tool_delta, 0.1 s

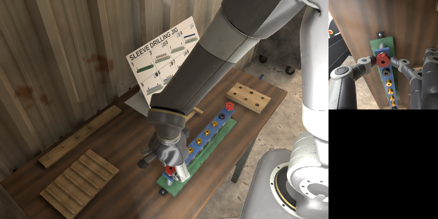R 31 705 432, 6 100 8, -60 -3 80, 28, tips 0 -27 175, 30 103 174, 0 24 177, -30 102 174. Base. Camera 816, 1 72 70, 100 -2 0

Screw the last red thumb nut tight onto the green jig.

R500501500505498555485t500511497i500506495m500484495r500506496 B500500500
